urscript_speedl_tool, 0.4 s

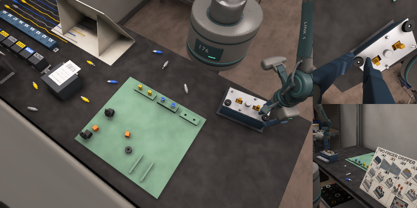R 392 726 362, -2 99 14, -18 -14 97, 29. Base. Camera 810, -1 87 49, 100 1 0

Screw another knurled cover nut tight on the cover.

speedl(in_tool([0.002, -0.004, 0.000, 0.00, 0.00, -0.02]), a=5)
rq_move(254)
set_base([0.000, 0.000, 0.000])
